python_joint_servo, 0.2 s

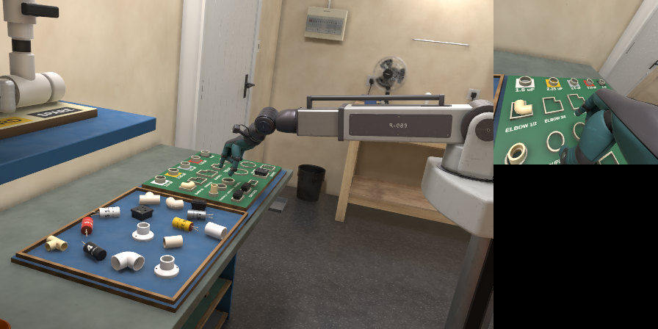R joints 18 81 100 -21 -45 56, 710 -242 899, 24 12 -96, 51 -86 2, 34, tips 15 11 122, 15 85 123, 6 36 87, -9 32 78, -18 32 70. Torso joints 678. Base. Camera 622 1097 1337, 1 -95 -30, -99 -5 11
arm.servo_j([0.317, 1.411, 0.100, -0.359, -0.777, 0.984])
arm.gripper.move(0.034)
arm.move_thumb(0.015, 0.011, 0.122)
arm.move_index(0.015, 0.085, 0.123)
arm.move_middle(0.006, 0.036, 0.087)
arm.move_ring(-0.009, 0.032, 0.078)
arm.move_little(-0.018, 0.032, 0.070)
torso.move(0.678)
base.move(0.000, 0.000, 0.000)

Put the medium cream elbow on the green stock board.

arm.servo_j([0.185, 1.420, 0.131, -0.561, -0.939, 1.376])
arm.move_thumb(0.015, 0.010, 0.122)
arm.move_middle(0.006, 0.036, 0.086)
arm.move_ring(-0.009, 0.031, 0.077)
arm.move_little(-0.018, 0.033, 0.071)
